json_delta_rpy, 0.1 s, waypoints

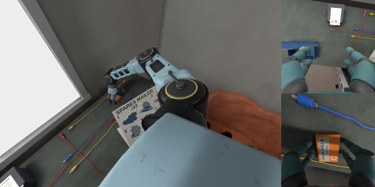R 504 -442 17, 8 1 -100, -17 98 0, 79, tips 19 -48 131, 19 47 131, -19 48 131, -19 -48 131. L 364 258 356, 17 0 -99, -1 -100 0, 88, tips 18 52 131, 19 -52 131, -19 -52 131, -19 52 131. Base. Head -62 50. Camera 89 -68 690, 30 -57 -77, -88 -47 0

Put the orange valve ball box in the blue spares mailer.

{"right": {"position": {"x": -0.6, "y": -0.6, "z": 0.8}, "grip": 0.62, "thumb": {"thumb_x": 0.0, "thumb_y": 6.0, "thumb_z": 0.0}, "index": {"index_x": 0.0, "index_y": -5.0, "index_z": 0.0}, "middle": {"middle_x": 0.0, "middle_y": -5.0, "middle_z": 0.0}, "ring": {"ring_x": 0.0, "ring_y": 5.0, "ring_z": 0.0}}, "left": {"position": {"x": 0.0, "y": -0.1, "z": 0.2}, "rotation": {"roll": -0.1, "pitch": 0.6, "yaw": 0.0}, "thumb": {"thumb_x": 0.0, "thumb_y": 0.1, "thumb_z": 0.0}, "index": {"index_x": 0.0, "index_y": -0.4, "index_z": 0.3}, "middle": {"middle_x": 0.0, "middle_y": 0.5, "middle_z": -0.2}, "ring": {"ring_x": 0.0, "ring_y": -0.5, "ring_z": 0.0}}, "base": {"forward": 0.4, "left": -0.7, "turn_left": 0.0}, "head": {"pan": 1.1, "tilt": 0.0}}
